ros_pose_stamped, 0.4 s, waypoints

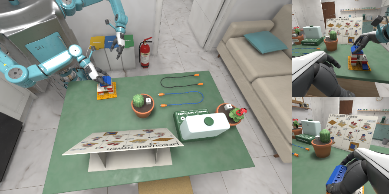R 543 135 111, 35 50 -79, 84 -54 3, 38, tips 19 11 124, 15 83 125, 6 45 63. L 408 300 134, -11 -61 -79, -98 17 0, 53, tips 16 -1 124, 16 -93 125, 6 -44 74. Base. Camera 1071 -60 756, -37 37 -85, 70 72 1
right_pose: {position: {x: 0.5430, y: 0.1347, z: 0.1113}, orientation: {x: -0.829, y: -0.458, z: -0.289, w: 0.140}}
right_gripper: {position: 0.0376}
right_thumb: {thumb_x: 0.0189, thumb_y: 0.0111, thumb_z: 0.1245}
right_index: {index_x: 0.0150, index_y: 0.0826, index_z: 0.1250}
right_middle: {middle_x: 0.0061, middle_y: 0.0448, middle_z: 0.0627}
left_pose: {position: {x: 0.4083, y: 0.3004, z: 0.1342}, orientation: {x: 0.608, y: -0.724, z: 0.210, w: 0.249}}
left_gripper: {position: 0.0527}
left_thumb: {thumb_x: 0.0155, thumb_y: -0.0007, thumb_z: 0.1244}
left_index: {index_x: 0.0155, index_y: -0.0930, index_z: 0.1254}
left_middle: {middle_x: 0.0061, middle_y: -0.0438, middle_z: 0.0740}
base: {forward: 0.0000, left: 0.0000, turn_left: 0.000}

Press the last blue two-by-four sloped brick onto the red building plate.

right_pose: {position: {x: 0.5402, y: 0.1318, z: 0.0993}, orientation: {x: -0.835, y: -0.452, z: -0.284, w: 0.135}}
right_gripper: {position: 0.0227}
right_thumb: {thumb_x: 0.0188, thumb_y: 0.0402, thumb_z: 0.1190}
right_index: {index_x: 0.0174, index_y: 0.0541, index_z: 0.1191}
right_middle: {middle_x: 0.0061, middle_y: 0.0449, middle_z: 0.0626}
left_pose: {position: {x: 0.4089, y: 0.2998, z: 0.1345}, orientation: {x: 0.608, y: -0.724, z: 0.210, w: 0.250}}
left_gripper: {position: 0.0530}
left_thumb: {thumb_x: 0.0159, thumb_y: -0.0002, thumb_z: 0.1244}
left_index: {index_x: 0.0156, index_y: -0.0934, index_z: 0.1254}
left_middle: {middle_x: 0.0061, middle_y: -0.0438, middle_z: 0.0741}
base: {forward: 0.0002, left: 0.0005, turn_left: 0.000}
